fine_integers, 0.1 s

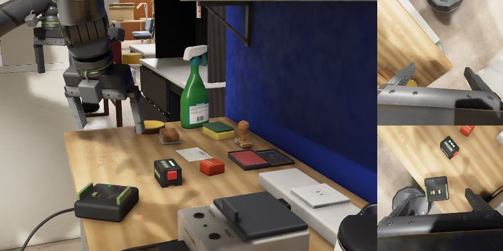R 268 -418 1039, 37 8 -92, 18 -98 -2, 110. L 575 -9 1073, 0 0 -100, 0 100 0, 110. Camera -389 -915 1264, 86 43 -27, 45 -89 -1
26823,-41800,103943,-30198,-2634,-5952,11000,57498,-932,107258,4,-31392,-29,11000

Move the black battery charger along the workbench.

25625,-40716,103501,-29953,-2788,-7125,11000,57528,-923,107252,5,-31405,-15,11000
